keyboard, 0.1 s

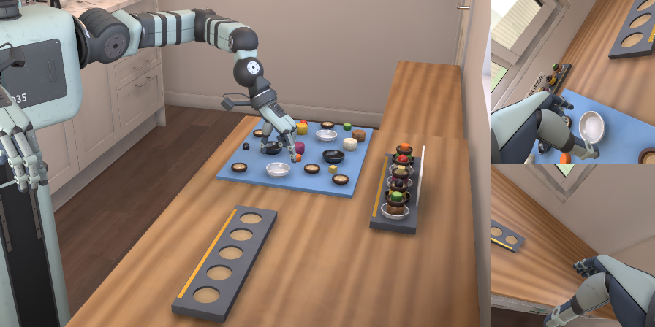R -307 354 718, 0 100 0, 74 0 -67, 81, tips 13 -10 103, 18 89 104, 3 90 105, -11 90 102. L 75 576 1244, 0 100 -1, -80 0 60, 49, tips 13 3 105, 12 -81 106, 5 -37 62, -8 -34 55. Base. Camera 639, 0 43 90, 100 0 0

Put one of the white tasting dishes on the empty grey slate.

L> f8 x6 thumb 0 -6 1 index 0 5 1 middle 0 0 -2 ring 0 0 -2
